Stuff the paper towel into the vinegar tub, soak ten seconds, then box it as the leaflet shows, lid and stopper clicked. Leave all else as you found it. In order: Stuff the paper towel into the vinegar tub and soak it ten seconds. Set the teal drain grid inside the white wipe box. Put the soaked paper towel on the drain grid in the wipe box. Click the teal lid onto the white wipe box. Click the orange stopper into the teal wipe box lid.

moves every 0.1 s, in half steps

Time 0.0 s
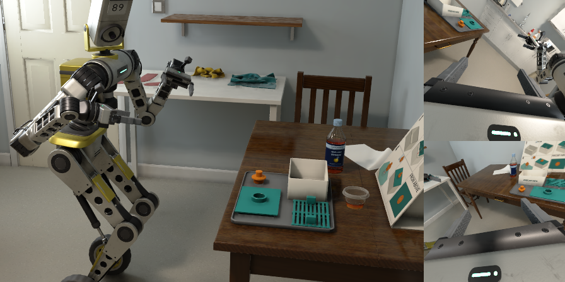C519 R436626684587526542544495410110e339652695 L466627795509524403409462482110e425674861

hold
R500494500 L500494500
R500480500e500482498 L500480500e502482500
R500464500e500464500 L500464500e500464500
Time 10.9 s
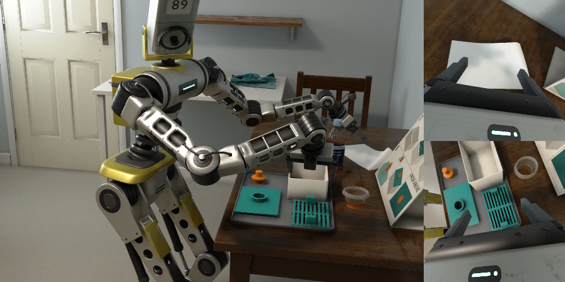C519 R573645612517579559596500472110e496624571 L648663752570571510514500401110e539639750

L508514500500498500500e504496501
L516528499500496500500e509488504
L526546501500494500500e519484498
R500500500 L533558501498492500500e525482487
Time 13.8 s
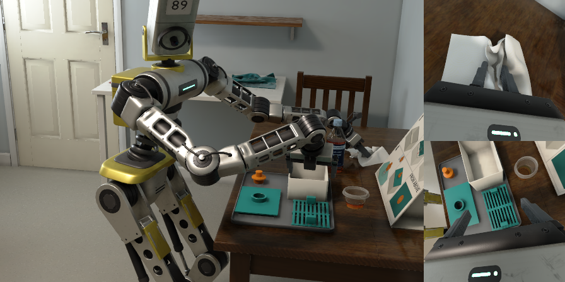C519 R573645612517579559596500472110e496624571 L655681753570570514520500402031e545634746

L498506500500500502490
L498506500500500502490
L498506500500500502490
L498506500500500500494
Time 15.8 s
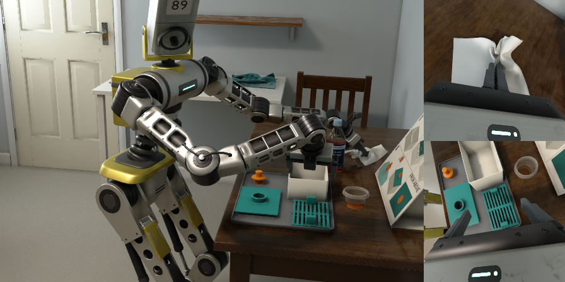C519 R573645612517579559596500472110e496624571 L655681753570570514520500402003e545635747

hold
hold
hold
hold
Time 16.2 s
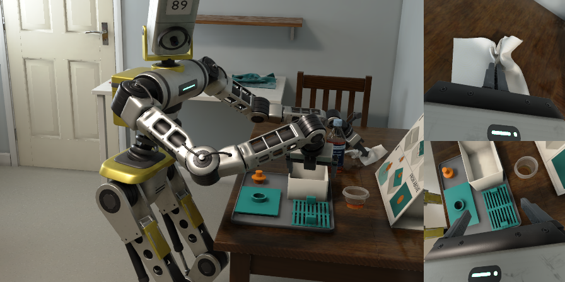C519 R573645612517579559596500472110e496624571 L655681753570570514520500402003e545635747

hold
hold
hold
hold
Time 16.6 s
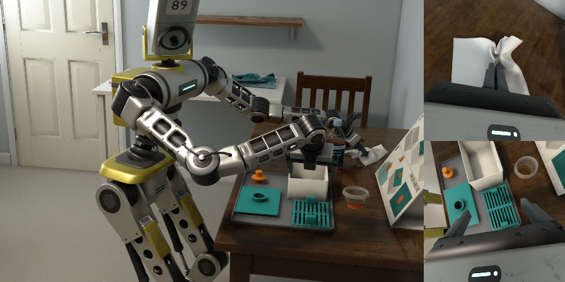C519 R573645612517579559596500472110e496624571 L655681753570570514520500402003e545635747

hold
hold
hold
hold
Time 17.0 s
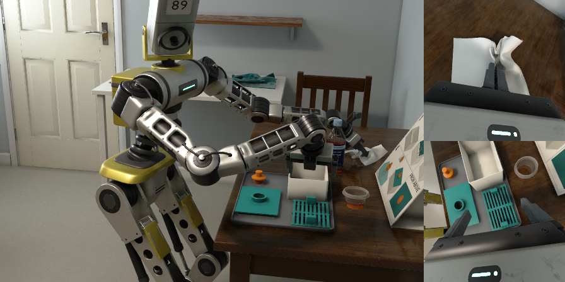C519 R573645612517579559596500472110e496624571 L655681753570570514520500402003e545635747

hold
L498500500
L498490500
L500484500
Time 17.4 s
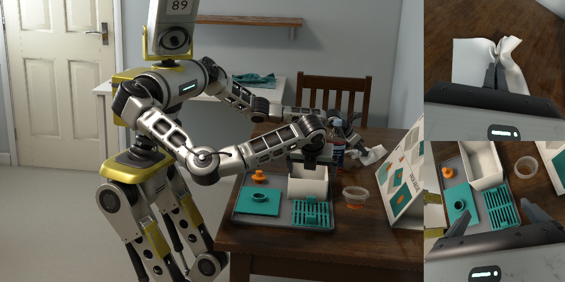C519 R573645612517579559596500472110e496624571 L655680753570570514520500402003e545634747

hold
L500496500
hold
hold
L500500500500500500540
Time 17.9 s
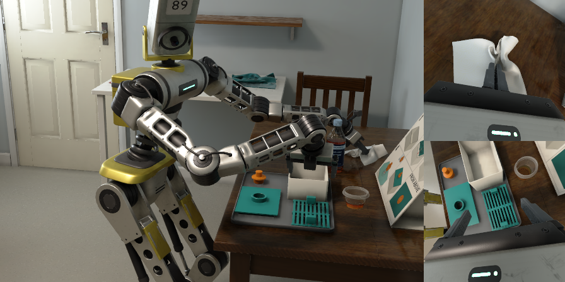C519 R573645612517579559596500472110e496624571 L655679753569571514520500402003e545634747

L500500500500500500540
L500500500500500500540
L500500500500500500540
L500500500500500500540
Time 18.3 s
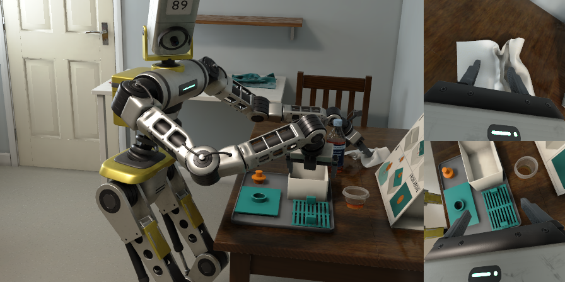C519 R573645612517579559596500472110e496624571 L655679753569571514520500402075e545634747

L500500500500500500535
hold
hold
L504502501
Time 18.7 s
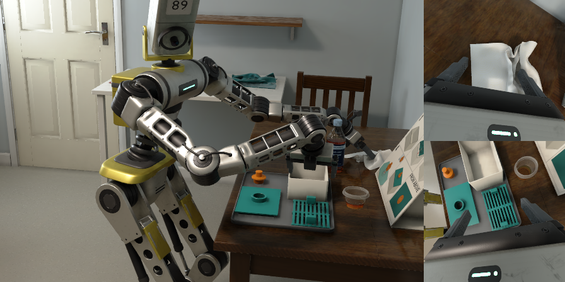C519 R573645612517579559596500472110e496624571 L655679753569571514520500402110e545634747

L510508502
L512512502
L506514501
L502512500
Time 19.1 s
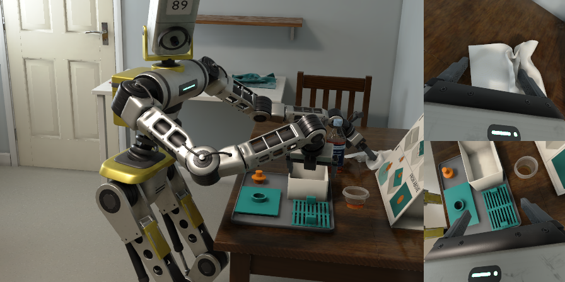C519 R573645612517579559596500472110e496624571 L657681753569571514520500402110e547633745

hold
hold
L498506500502500502460
L498506500502500502460
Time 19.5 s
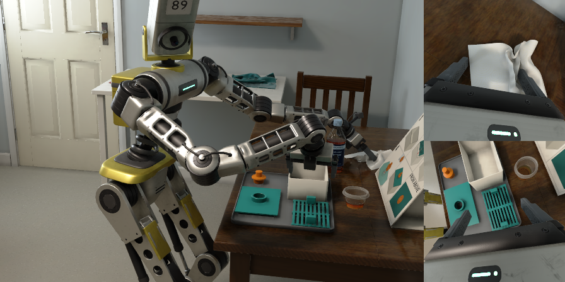C519 R573645612517579559596500472110e496624571 L657681753570570514520499402098e547633745

L500506500502500502490
L500506502502500500490
L498506502502500500490
L498506502502500502490
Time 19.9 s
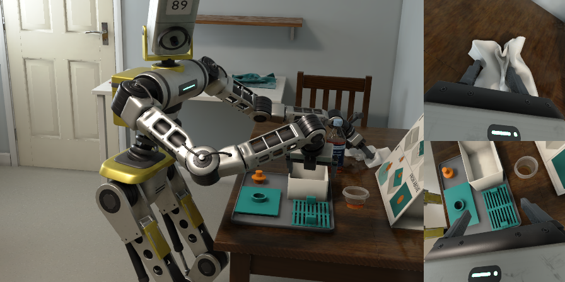C519 R573645612517579559596500472110e496624571 L657681753570570514520500402061e547633745

L498506502502500502490
L498506502502500502490
L498506502500500502490
L500506502500500502490
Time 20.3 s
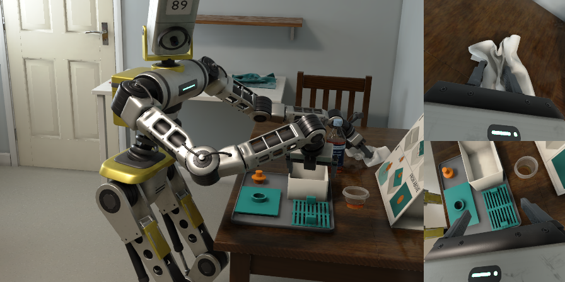C519 R573645612517579559596500472110e496624571 L657681753570570514520499402041e547633745

L500506502502500500490
L498506502502500500490
L498506502502500502490
L498506502502500502490
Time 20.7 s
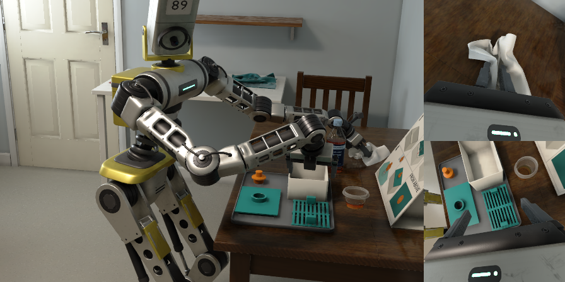C519 R573645612517579559596500472110e496624571 L657681753570570514520500402022e547633745

L500506502502500502490
L500506502500500502491
L498506502500500502494
L498506502
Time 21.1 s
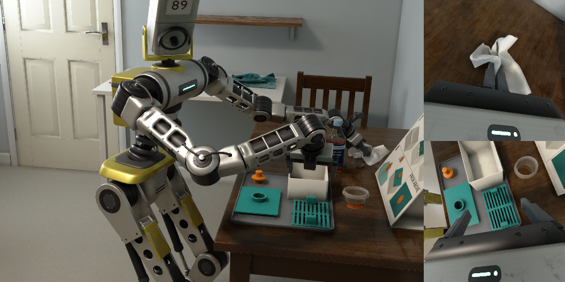C519 R573645612517579559596500472110e496624571 L657681753570570514520499402004e547633745

hold
hold
hold
hold
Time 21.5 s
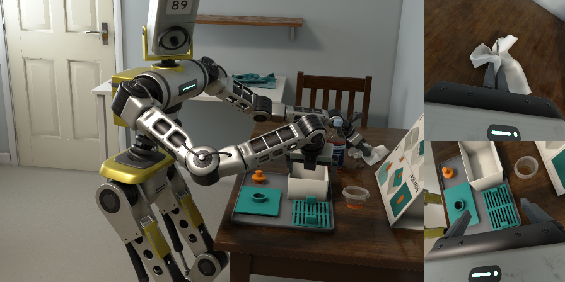C519 R573645612517579559596500472110e496624571 L657681753570570514520500402004e547633745

hold
hold
hold
hold
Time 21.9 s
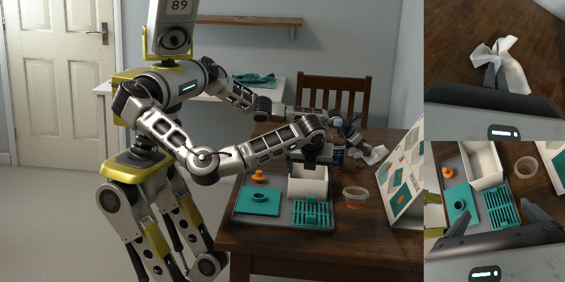C519 R573645612517579559596500472110e496624571 L657681753570570514520500402004e547633745

hold
hold
hold
hold
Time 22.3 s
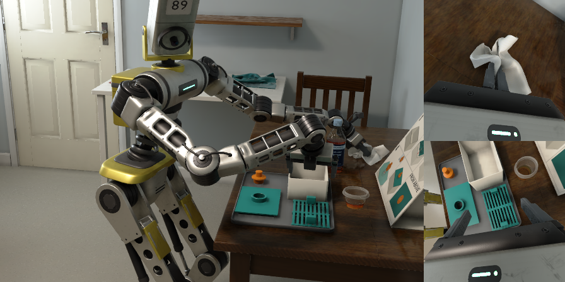C519 R573645612517579559596500472110e496624571 L657681753570570514520500402004e547633745

hold
hold
hold
hold
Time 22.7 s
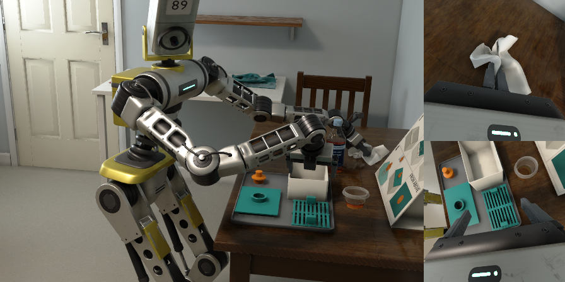C519 R573645612517579559596500472110e496624571 L657681753570570514520500402004e547633745

hold
hold
hold
hold
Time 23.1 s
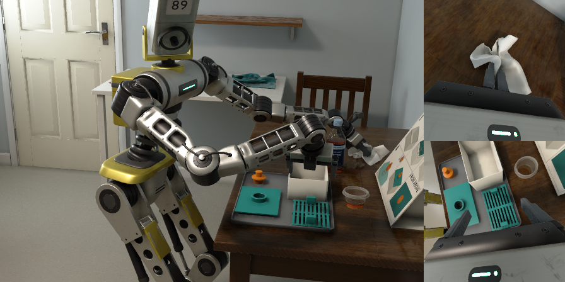C519 R573645612517579559596500472110e496624571 L657681753570570514520500402004e547633745

hold
hold
hold
hold
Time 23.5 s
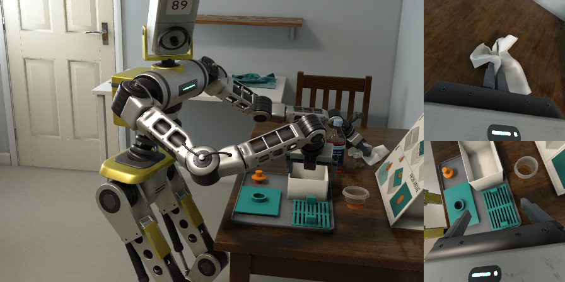C519 R573645612517579559596500472110e496624571 L657681753570570514520500402004e547633745

hold
hold
hold
hold
